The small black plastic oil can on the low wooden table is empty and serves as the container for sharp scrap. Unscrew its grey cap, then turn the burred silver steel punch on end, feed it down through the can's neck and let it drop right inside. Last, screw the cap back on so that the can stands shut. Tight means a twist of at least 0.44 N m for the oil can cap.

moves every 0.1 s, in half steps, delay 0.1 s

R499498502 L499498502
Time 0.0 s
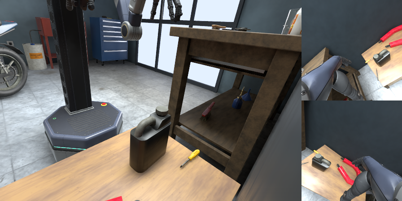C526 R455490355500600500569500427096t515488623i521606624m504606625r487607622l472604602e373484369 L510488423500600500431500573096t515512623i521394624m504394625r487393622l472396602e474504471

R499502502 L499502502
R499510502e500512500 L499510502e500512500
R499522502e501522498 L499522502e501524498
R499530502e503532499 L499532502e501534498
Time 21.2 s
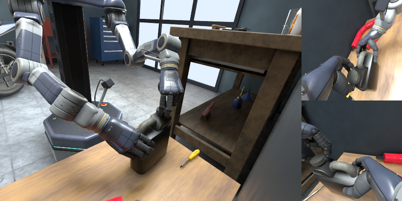C526 R499580345548570553575499433063t516508624i522586625m505587625r488587622l473583609e393545383 L515562364500600499487500599032t503477623i526431625m507429624r490457556l478458550e480537454

L501502498500472500500t526458482
Rt503546489 L498502499500470500500
L494502498500468500500t522459482i496522493m499512495
R501524509 L493502495500464500500
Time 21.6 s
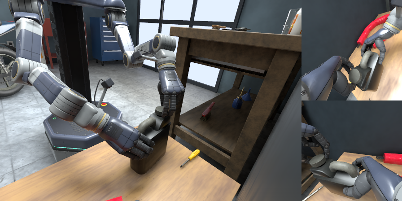C526 R499580345547570553575499434063t515508624i522586625m505587625r488588622l473583609e393544383 L517562365500600499467501594026t510474623i524429625m506437622r490457556l478458550e478539455

L487506495502470501500t518463483i497525491m500504499
L487506495502484501500t507466485i498520494m500505498
L486508492
L488508493499500502500t508469486i498524493m500504499
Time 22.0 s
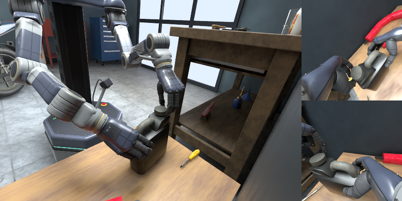C526 R498580344548570552575499433063t515508624i522586625m505587625r488588622l473583609e393544383 L517561365501600500451501587013t509465620i523428625m505445619r490457556l478458550e476539454

Lt512470486i498528491m500507498
R505526515
Lt514469485i497530490m500506498
Lt511473486i497523492m500508497
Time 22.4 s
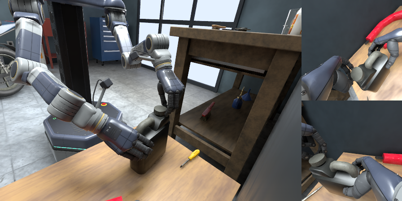C526 R498580345548570553575499434064t514507624i522585625m505587625r488588622l473583609e393544383 L518562365501600499450502586001t508458619i524436624m505448619r490457556l478458550e476540455

R504520510t502529496i499486499m499493499r500496500 L489504495t510476489i498518494m500506498l500500501
R501508503t502506500i499498500m500499500r500499500 L496500498t507498500i501499501m500494502r500501503
R499502497t502500500i499503500m500502500r500501500l500501500 L501498503t503530507i502474504m500480504r500501504l501502504
R500500500t502499500i499504500m500503500r500503500l500502500 Lt501542507i503467503m500468503r500502508l501502505
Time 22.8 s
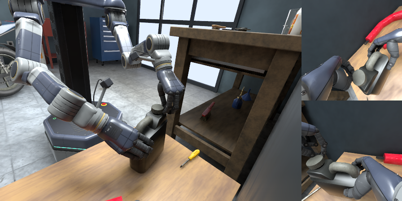C526 R498580345547571553576500435065t512505624i523584625m506586625r488588622l473583609e393544383 L518562364500600499450501587000t512451618i522445623m506442622r490458556l478458551e477539454

Rt502499500i500505500m500504500r500504500l500504500 Lt503542504i501472501r500501505
R499498502t503496500i500507500m500506500r499505500l501505500 Lt504534498m500485500r500500502
Rt503488500i500513500m499514500r499511500l500510497 L499498502t504524496r500500502l500500502
Rt503482497i499513499m498519499r500513500l500513495 Lt503515497
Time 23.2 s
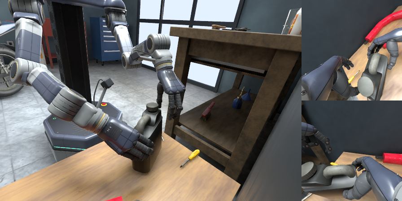C526 R498580344547571553575500434079t514499624i522592626m506594625r488595622l473589609e393544383 L518562365500600499451501587076t516502623i524410626m506410626r490459563l478460556e477539454

R499500502500500500500t501489498i499508499m499511500r500510500l500512495 Lt501497501r500500502
Rt500497499i499505499m499503500l499509496 Lt500489503r500500502l501500502
R496494498t499502501m500498501 L499492502t500487503
R489482491i500502500 L499472502t498490501
